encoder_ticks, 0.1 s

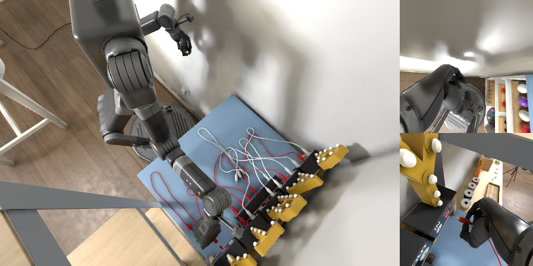R joints 3 20 66 94 -26 -90 90, 116 -735 101, 26 -32 -91, -89 -45 -9, 2, tips 18 34 106, 18 57 108, 6 45 63, -10 42 56, -22 42 51. L joints -16 12 -18 140 5 -100 89, 260 114 110, 3 -64 -77, -54 -66 52, 8, tips 18 -31 106, 18 -63 108, 7 -44 74, -10 -41 66, -21 -39 60. Torso joints 362. Base. Camera 77 -608 940, 13 33 -94, 96 -30 3
2086,2273,2799,3118,1756,1027,3076,2,18,34,106,18,57,108,6,45,63,-10,42,56,-22,42,51,1871,2185,1844,3646,2104,909,3056,8,18,-31,106,18,-63,108,7,-44,74,-10,-41,66,-21,-39,60,362,0,0,2048

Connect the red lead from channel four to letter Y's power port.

2098,2285,2795,3097,1746,1025,3086,0,18,38,104,20,51,105,6,45,63,-10,42,57,-22,42,51,1871,2185,1845,3647,2104,909,3056,8,18,-31,106,18,-64,108,7,-43,74,-10,-40,65,-21,-39,60,362,0,0,2048
